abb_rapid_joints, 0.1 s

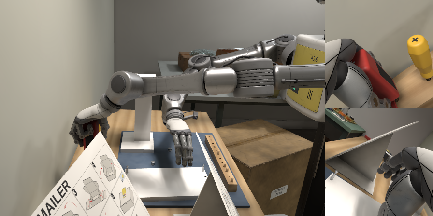R joints 72 24 -89 71 -21 25 90, 611 192 96, 1 47 -88, -1 88 47, 98, tips 9 -6 134, 25 109 135, 7 108 136, -11 109 131. L joints 86 32 -92 50 85 -40 36, 907 156 150, 1 -7 -100, -99 15 -2, 40, tips 14 -21 134, 26 -78 135, 7 -78 136, -11 -47 60. Torso joints 683. Base. Camera 805 1023 590, -13 -93 -35, -99 12 6
T_ROB_R: MoveAbsJ [72.1,24.1,-88.7,70.9,-20.5,25.0,89.6], vmax, fine, tool0;
T_ROB_R: g_MoveTo 98.2;
T_ROB_R: Set_thumb [9.4,-6.0,133.5];
T_ROB_R: Set_index [24.7,108.6,135.5];
T_ROB_R: Set_middle [6.8,108.2,135.6];
T_ROB_R: Set_ring [-11.2,108.8,131.4];
T_ROB_L: MoveAbsJ [86.4,32.0,-91.9,50.2,84.7,-40.3,36.4], vmax, fine, tool0;
T_ROB_L: g_MoveTo 40.3;
T_ROB_L: Set_thumb [13.8,-21.5,133.7];
T_ROB_L: Set_index [25.5,-78.1,135.4];
T_ROB_L: Set_middle [6.6,-77.8,135.8];
T_ROB_L: Set_ring [-11.4,-46.7,60.2];
Set_torso [683.3];
Set_base [0.0,0.0,0.0];

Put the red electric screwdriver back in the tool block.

T_ROB_R: g_MoveTo 98.5;
T_ROB_R: Set_thumb [9.0,-6.5,133.6];
T_ROB_R: Set_middle [6.8,108.4,135.6];
T_ROB_R: Set_ring [-11.1,109.0,131.3];
T_ROB_L: MoveAbsJ [86.7,32.2,-91.7,50.4,84.8,-40.6,36.2], vmax, fine, tool0;
T_ROB_L: g_MoveTo 46.0;
T_ROB_L: Set_thumb [12.8,-17.5,133.7];
T_ROB_L: Set_index [25.5,-83.1,135.5];
T_ROB_L: Set_middle [6.6,-81.8,135.7];
T_ROB_L: Set_ring [-11.4,-46.8,60.2];
Set_base [0.0,-0.1,0.0];
